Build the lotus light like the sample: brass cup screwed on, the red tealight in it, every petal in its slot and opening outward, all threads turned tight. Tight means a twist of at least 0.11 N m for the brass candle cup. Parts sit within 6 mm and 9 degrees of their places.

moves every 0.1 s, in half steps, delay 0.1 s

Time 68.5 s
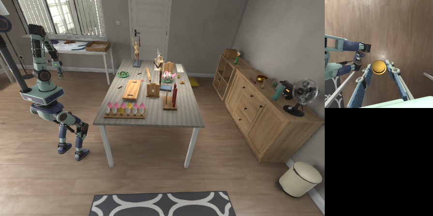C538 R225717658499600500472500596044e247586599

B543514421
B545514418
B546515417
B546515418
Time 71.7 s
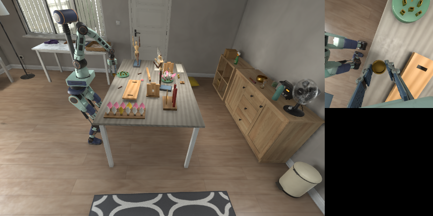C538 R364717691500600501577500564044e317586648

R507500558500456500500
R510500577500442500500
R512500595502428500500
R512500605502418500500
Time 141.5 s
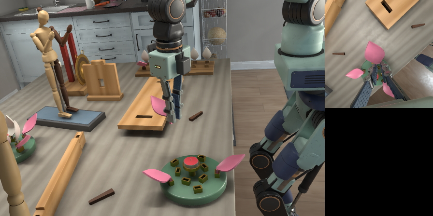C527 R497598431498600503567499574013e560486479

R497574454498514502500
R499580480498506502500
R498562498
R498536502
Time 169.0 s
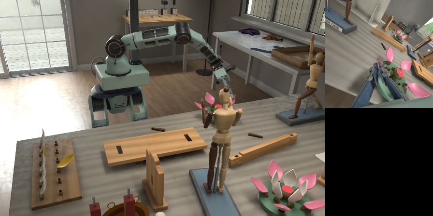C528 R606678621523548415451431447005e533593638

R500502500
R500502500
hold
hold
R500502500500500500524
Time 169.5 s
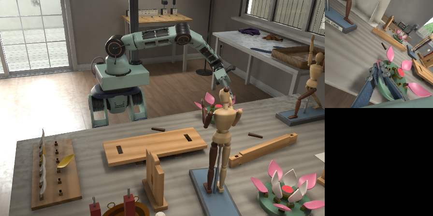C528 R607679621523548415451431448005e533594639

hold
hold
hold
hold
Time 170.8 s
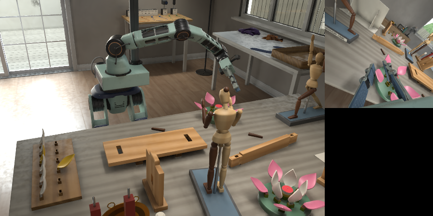C528 R612661626523548415451431447030e532587642

R429458430510510503500
R415484418512512504500
R410502413513514505500
R407506411513514505500
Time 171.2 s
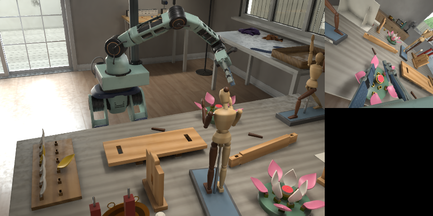C528 R599651613518554418449434445030e523569627

R406504413514514503500e443446424
R406504413514514503500
R409504412516512504500
R409504412514512503500
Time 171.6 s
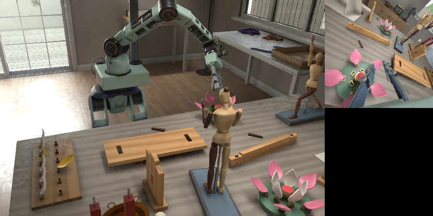C528 R578651594509563423445438443030e511556611

R408502414514514503500
R408502414514514503500
R408502417514512503500
R407502416513512500500e419466468
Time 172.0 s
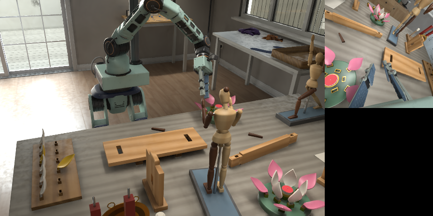C528 R558652574501571430441444442030e494546601

R407502419513512498500
R405502419511512497500
R405502424511510497500
R403502423509510496500
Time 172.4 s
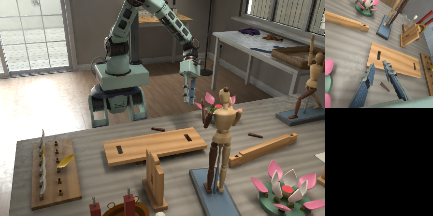C528 R538652556497578437436450442030e476538596

R404502426507510495500
R399502426508510493500
R398502427506508492500
R397500426505508491500
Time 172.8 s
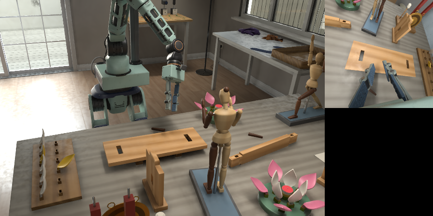C528 R516653539496582443430457443030e461532598

R398502432505508491500
R397502434504508488500
R396500435502508488500e450496505
R392500435499508488500e450500500
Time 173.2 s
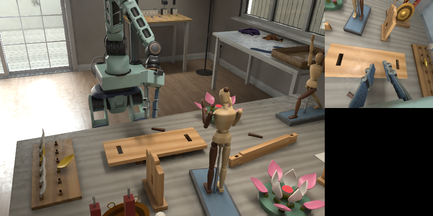C528 R494653524499584446423465446030e449530600

R395502437498508487500
R394502439497508485500
R389500440495508484500
R390500443494506486500
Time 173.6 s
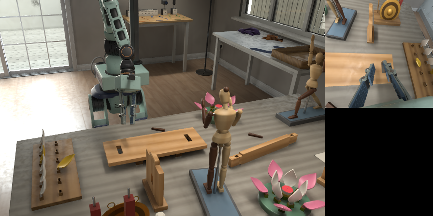C528 R470654509505584446417474451030e438530599

R391500446492506485500
R389498445491506484500
R387496444491508484500
R385498443491508484500
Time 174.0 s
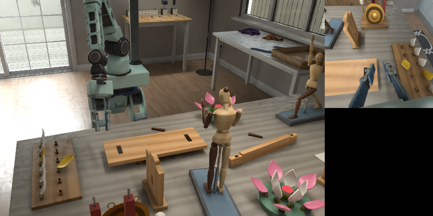C528 R446654497513580441412482456030e427533596

R389498445491506484500
R385498443491506484500e432538479
R387498444488508484500e426544481
R387500444488508484500e432548479
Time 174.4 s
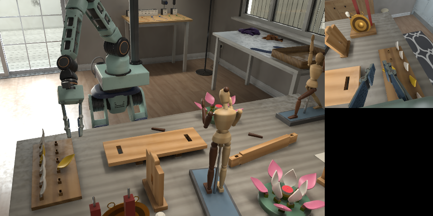C528 R421654485520574436408491461030e415540591

R399514451489506487500e436554475
R417536460490506490500
R447544472492504494500
R475536487
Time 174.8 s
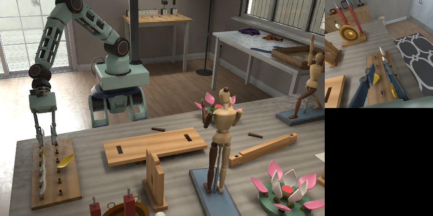C528 R399658474525567429406498466030e401552585

R497522496
R503512499
R503506499
R500502500
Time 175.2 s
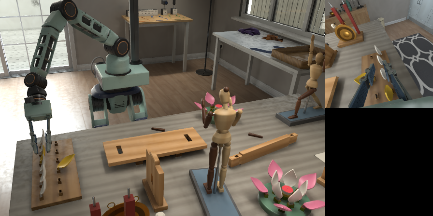C528 R396664472525565428406499467030e397558584

hold
hold
R500510500
R501520498499500497500
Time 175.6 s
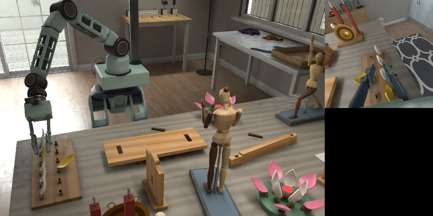C528 R396664472525565428406499467030e396558584

R501536498
R500546500499502497500
R501536498
R501522498500500500470
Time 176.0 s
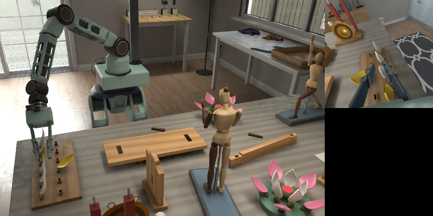C528 R396672472525564428405501467030e392563582

R500510500500500500500
R500506500
hold
R500502500
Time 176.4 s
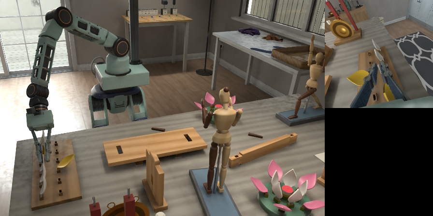C528 R396675472525564427405501467007e391566582

hold
hold
R500486500
R500468500
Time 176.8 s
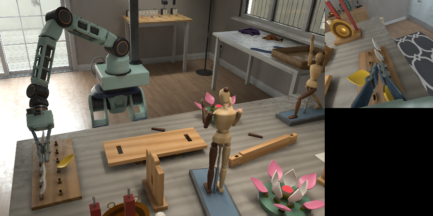C528 R396675472526564428405501467005e391566582

R500434500
R500414500
R502400501
R511400506502500501500
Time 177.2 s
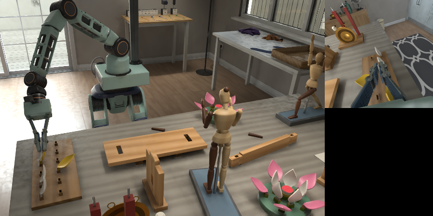C528 R396659472525564427405500468005e396557584

R541420522506502501500
R575442542511504501500
R598466555512504502500
R604482560514504503500
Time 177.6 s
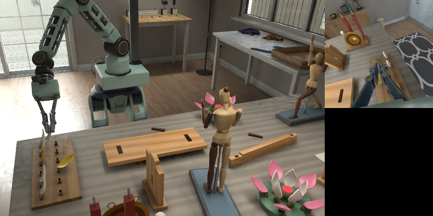C528 R407643479523568430405501470005e410542591

R606490564516504504500
R608490565517502502500
R611490564517502502500
R607490562517504502500
